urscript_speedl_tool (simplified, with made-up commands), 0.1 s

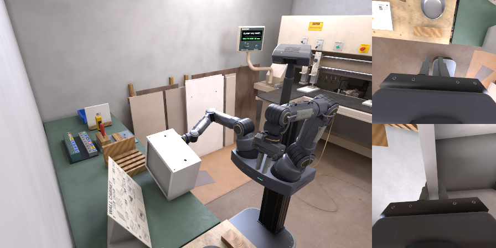R -137 752 1247, -82 0 -57, 56 26 -79, 18. L 292 542 724, -16 98 -12, -58 0 82, 20. Base. Camera 946, 0 43 90, 100 1 0

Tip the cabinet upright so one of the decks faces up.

right: speedl(in_tool([0.159, -0.050, 0.003, 0.01, -0.04, 0.60]), a=5)
right: rq_move(255)
left: speedl(in_tool([0.000, 0.000, 0.000, 0.00, 0.00, 0.00]), a=5)
left: rq_move(209)
set_base([0.000, 0.000, 0.00])
